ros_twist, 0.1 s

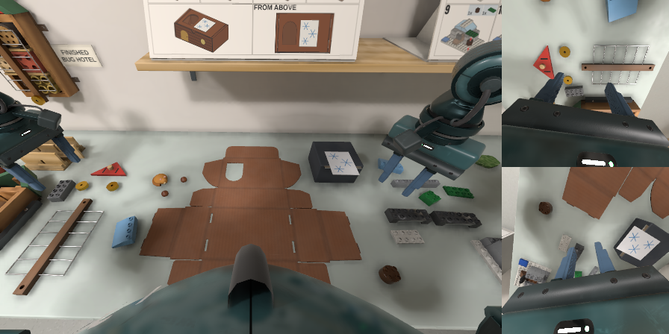R 357 -290 157, 1 -1 -100, 78 63 0, 35. L 408 437 137, -1 1 -100, -97 24 1, 78. Base. Head 0 46. Camera 110 0 454, 70 0 -72, 0 -100 0

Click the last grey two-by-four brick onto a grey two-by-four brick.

right_twist: {linear: {x: 0.000, y: 0.000, z: 0.000}, angular: {x: 0.00, y: 0.00, z: 0.00}}
right_gripper: {position: 0.035}
left_twist: {linear: {x: 0.081, y: 0.233, z: -0.099}, angular: {x: 0.02, y: 0.04, z: 0.55}}
left_gripper: {position: 0.078}
cmd_vel: {linear: {x: 0.000, y: 0.000}, angular: {z: 0.00}}
head: {pan: 0.00, tilt: 0.00}
